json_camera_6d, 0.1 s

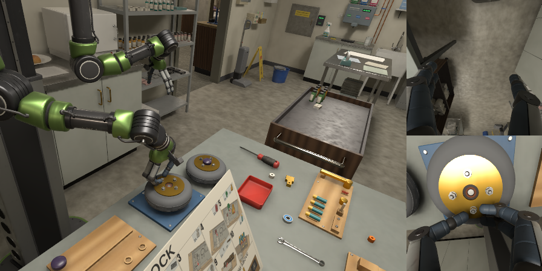R -139 144 859, -12 86 50, -58 35 -74, 17, tips 0 -18 130, 12 17 131, -12 16 130. L -214 -245 1274, -3 81 59, -79 -38 49, 126, tips 0 75 145, 12 -74 147, -12 -74 147. Base. Camera 648, 12 -86 -50
{"right": {"position": [-0.139, 0.144, 0.859], "rotation": [0.807, 0.381, -0.452, -0.578, 0.352, -0.736], "gripper": 0.017, "thumb": [0.000, -0.018, 0.130], "index": [0.012, 0.017, 0.131], "middle": [-0.012, 0.016, 0.130]}, "left": {"position": [-0.214, -0.245, 1.274], "rotation": [-0.616, 0.451, -0.645, -0.787, -0.380, 0.486], "gripper": 0.126, "thumb": [0.000, 0.075, 0.145], "index": [0.012, -0.074, 0.147], "middle": [-0.012, -0.074, 0.147]}, "base": [0.000, 0.000, 0.000]}

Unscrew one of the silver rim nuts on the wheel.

{"right": {"position": [-0.139, 0.145, 0.859], "rotation": [0.809, 0.377, -0.451, -0.576, 0.352, -0.738], "gripper": 0.016, "thumb": [0.000, -0.015, 0.129], "index": [0.012, 0.015, 0.131], "middle": [-0.012, 0.014, 0.130]}, "left": {"position": [-0.214, -0.245, 1.274], "rotation": [-0.616, 0.451, -0.645, -0.787, -0.380, 0.486], "gripper": 0.126, "thumb": [0.000, 0.075, 0.145], "index": [0.012, -0.074, 0.147], "middle": [-0.012, -0.074, 0.147]}, "base": [0.000, 0.000, 0.000]}
